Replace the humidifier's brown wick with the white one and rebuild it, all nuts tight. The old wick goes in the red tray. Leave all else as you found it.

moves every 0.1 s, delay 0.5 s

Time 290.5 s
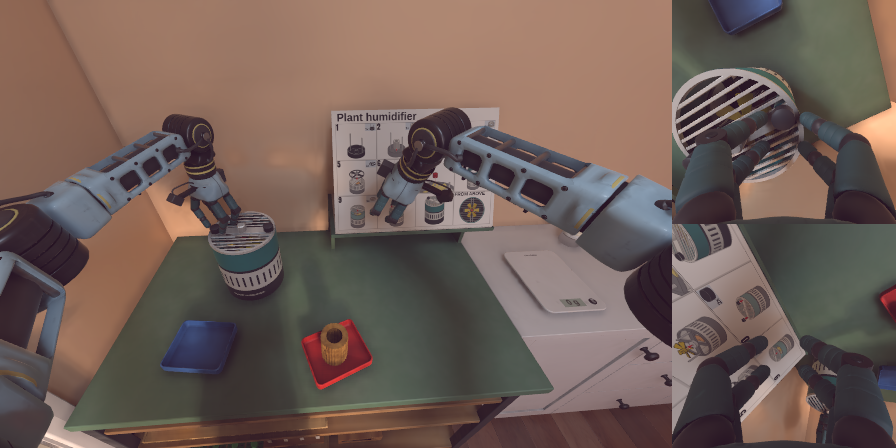C539 R525584370480588544461534414032t519476631i519524631m481524631r481476631e575542280 L425602377500600500406500534032t518524631i519476631m481476631r481524631e404556304 E516539

hold
hold
hold
hold
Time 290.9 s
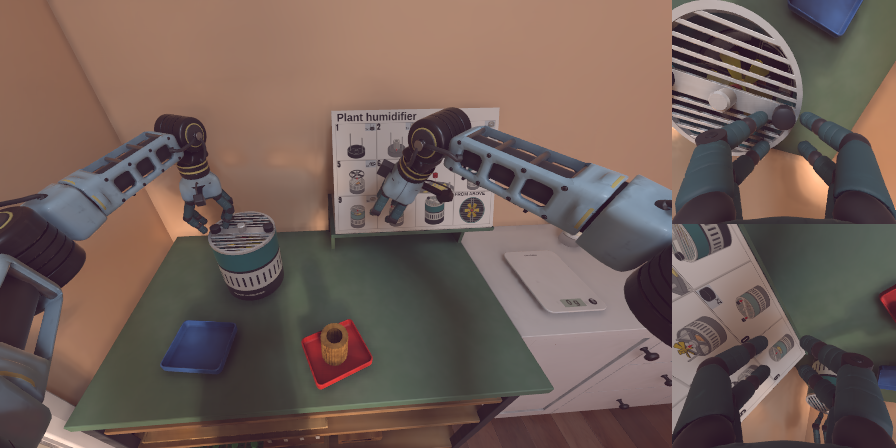C539 R525584370480588544461534414032t519476631i519524631m481524631r481476631e575542280 L422602377500600500412500453032t518524631i519476631m481476631r481524631e403557303 E516539

Lt500495500i500506500m500505500r500495500
hold
Lt500495500i500506500m500505500
Lt500496500i500505500m500505500r500495500
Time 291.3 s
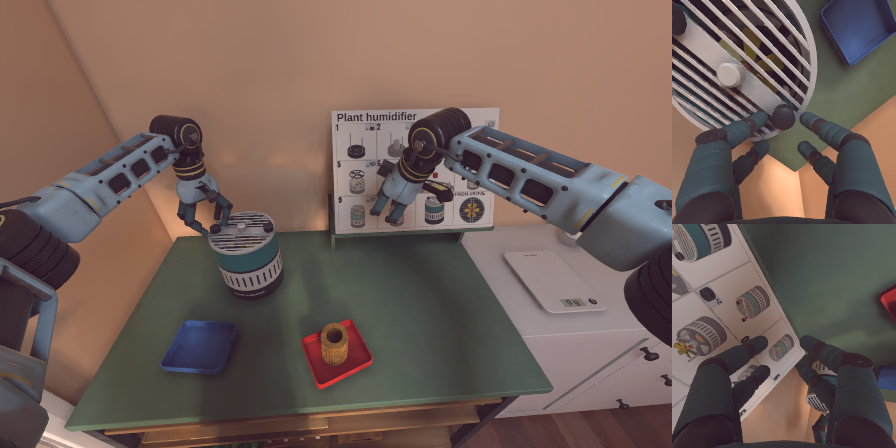C539 R525584370480588544461534414032t519476631i519524631m481524631r481476631e575542280 L420602376500600500431500428032t518524631i519476631m481476631r481524631e402557302 E516539

Lt500497499i500506498m500504499r500496499
Lt500494498i500512496m500509497r500491497
Lt500490496i500517493m500514494r500486494
hold
L501499498500503500500t500489496i500518493m500509496r500491496
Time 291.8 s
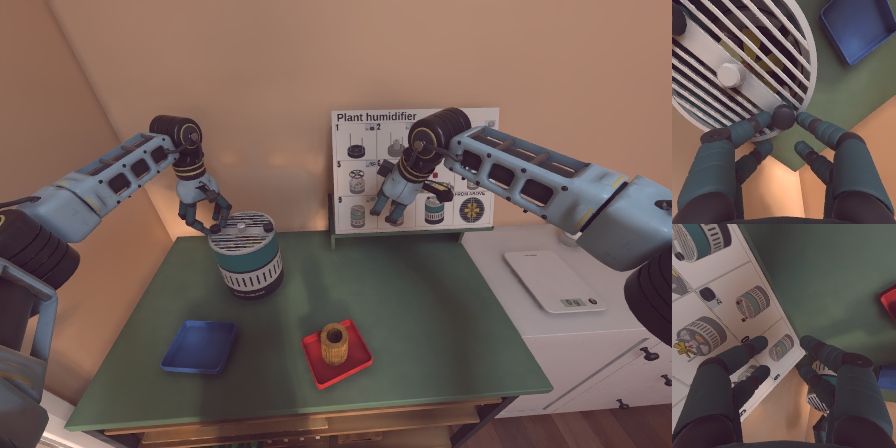C539 R525584370480588544461534414032t519476631i519524631m481524631r481476631e575542280 L420602376500600500430500428023t518519631i519480632m481480631r481520631e402557302 E516539

L504499500500523500500m500505498r500495498
L507499503500546500500r500496499
L510498503500563501500
L511498502501569501500
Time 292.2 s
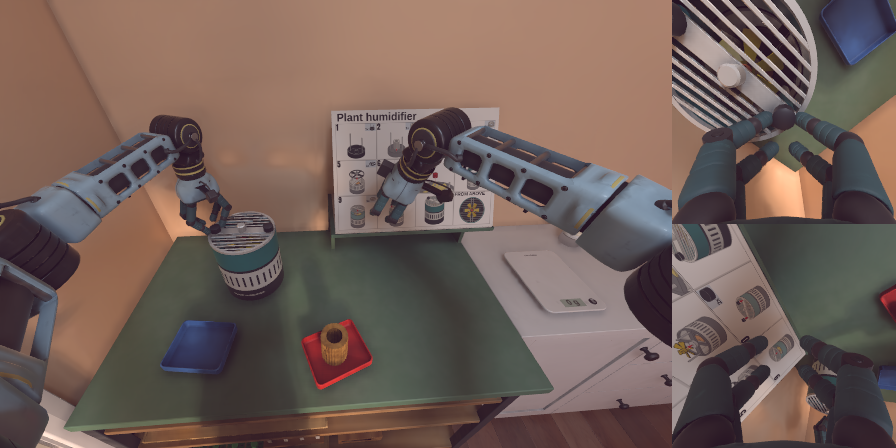C539 R525584370480588544461534414032t519476631i519524631m481524631r481476631e575542280 L420602376500600500430500428020t518518631i519482631m481489629r481511628e402557302 E516539

L512498499501570500500
L512499497500570500500
L511499495500570500500
L510499493500570500500e500497501
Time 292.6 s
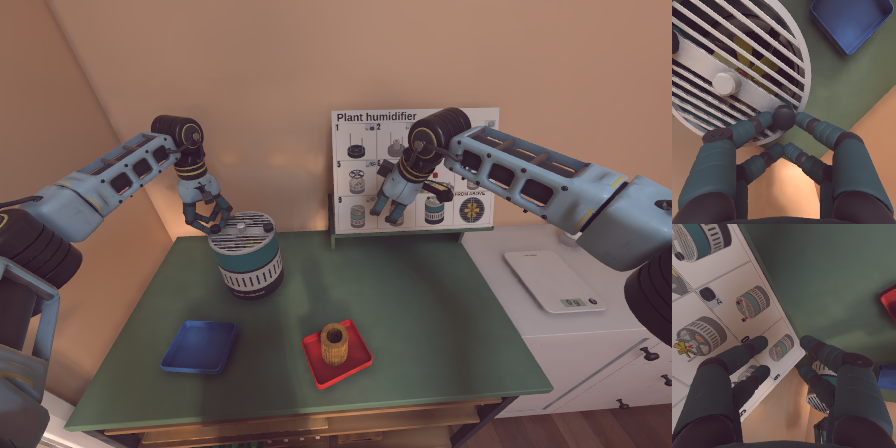C539 R525584370480588544461534414032t519476631i519524631m481524631r481476631e575542279 L421602377500600500416500446019t518517630i519482631m481494627r481506627e403557302 E516539

L509498491500570500500
L507498490500570500500
L505499489500570500500
L503499488500571500500
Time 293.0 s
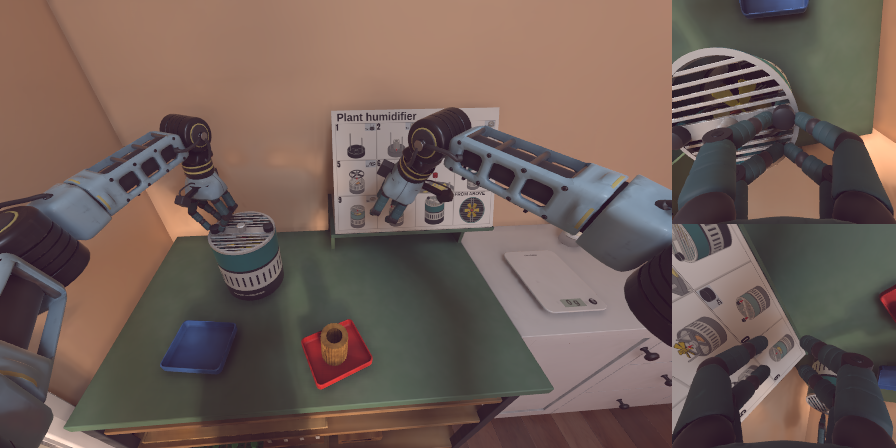C539 R525584370480588544461534414032t519476631i519524631m481524631r481476631e575542279 L425602377500600500403500526019t518517630i519482631m481494627r481506627e404557303 E516539

L501498488500571500500
L498498488500570500500
L496498489500570500500
L494499490500570500500
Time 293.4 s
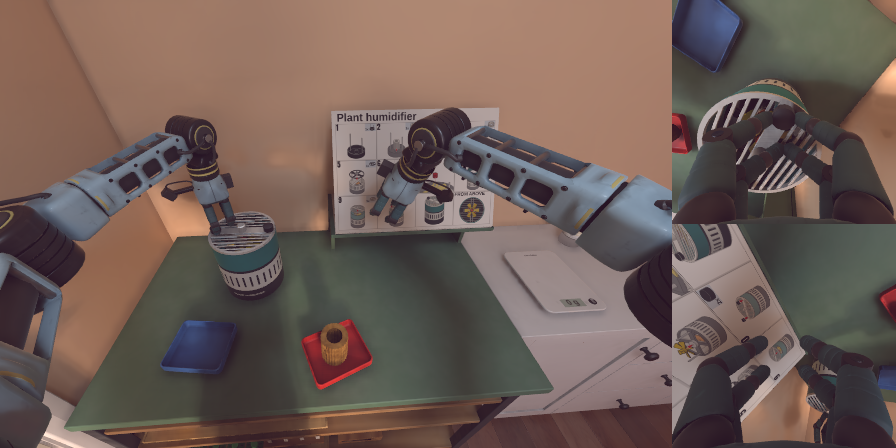C539 R525584370480588544461534414032t519476631i519524631m481524631r481476631e575542280 L428602375500600500455500589019t518517630i519482631m481494627r481506627e403556303 E516539

L493498492500571500500
L491498494500570499500
L491498496500570499500
L490498498500570499500e496496498
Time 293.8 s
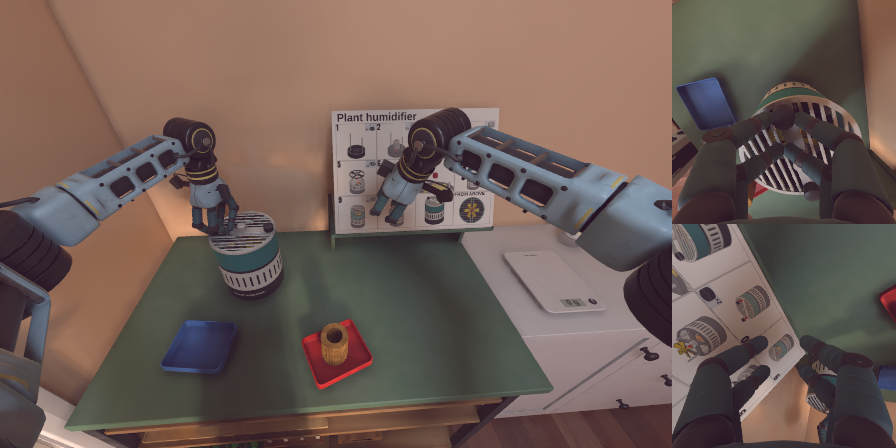C539 R525584370480588544461534414032t519476631i519524631m481524631r481476631e575542280 L429602371500600500537500593019t518517630i519482631m481494627r481506627e400556301 E516539

L490498500501571500500
L491498502501571500500
L492498504501570500500
L493498506500570500500
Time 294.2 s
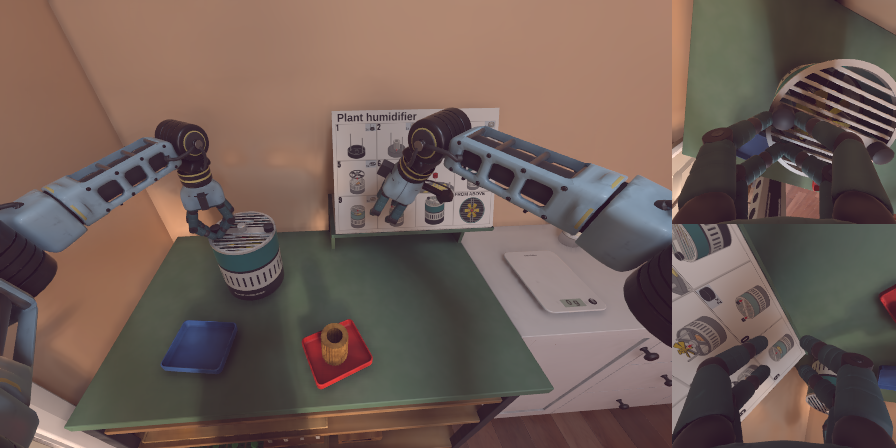C539 R525584370480588544461534414032t519476631i519524631m481524631r481476631e575542280 L426602369500600500594500534019t518517630i519482631m481494627r481506627e397557298 E516539

L495498508500570500500
L497498508500567500500
L499498506500547500500
L500498502500525500500
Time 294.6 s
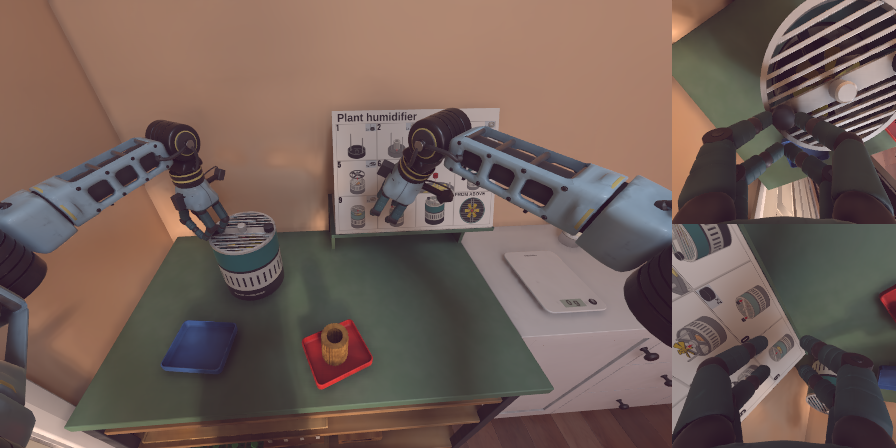C539 R525584370480588544461534414032t519476631i519524631m481524631r481476631e576542280 L422602369500600500588500452019t518517630i519482631m481494627r481506627e396556297 E516539

hold
hold
hold
hold
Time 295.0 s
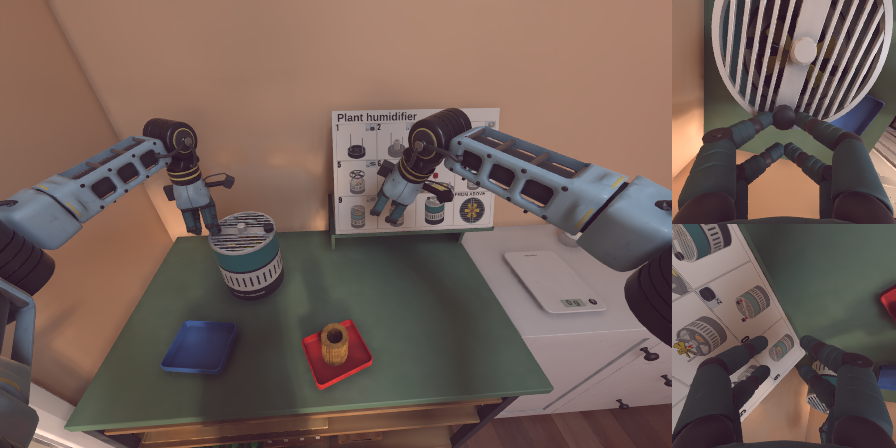C539 R525584370480588544461534414032t519476631i519524631m481524631r481476631e576542279 L420602371500600499523499403019t518517630i519482631m481494627r481506627e398556298 E516539

hold
hold
L501497497
hold
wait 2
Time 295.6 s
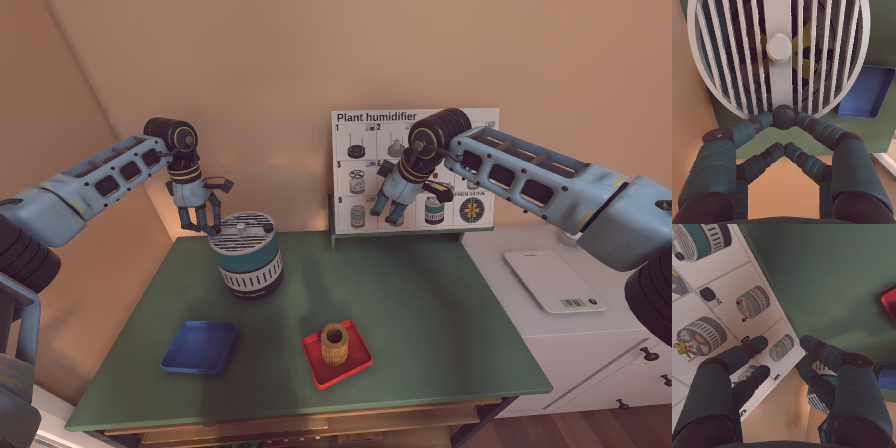C539 R525584370480588544461534414032t519476631i519524631m481524631r481476631e575542279 L419602372500600499502499400019t518517630i519482631m481494627r481506627e398556299 E516539

Lt500492498i500514495m500503499r500497499
L501498497500499500500t500497500i500505499m500501500r500499500
Lt500501500i500499500m500499500r500501500
L501498497500495500500t500503500i500497500m500497500r500503500
L502498495500476500500t500505499i500496499m500495500r500505500
L503499492501454500500t500506500i500495499m500489502r500512502
L505499490501438500500t500504500i500497499m500488503r500512503
L507499489500431500500i500499500m500489503r500511503
